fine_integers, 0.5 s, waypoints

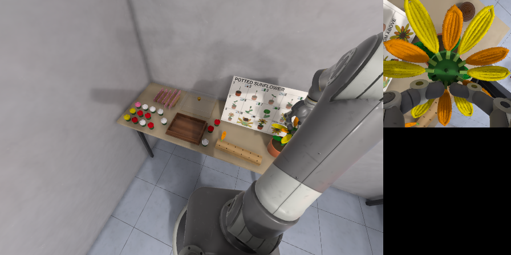R 473 -288 210, -10 -4 -99, -96 -24 11, 7, tips 0 -16 158, 30 111 167, 0 14 160, -30 112 167. Base. Camera 13 164 811, 58 6 -81, 10 -99 0
47337,-28826,20984,24042,-18718,-842,654,0,-1632,15781,3034,11073,16720,0,1352,16014,-3034,11196,16722,0,0,0

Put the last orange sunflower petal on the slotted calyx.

47455,-27921,23560,24201,-18505,-841,905,0,-1668,15765,3034,11573,16420,0,1461,16019,-3034,11599,16520,2,0,3
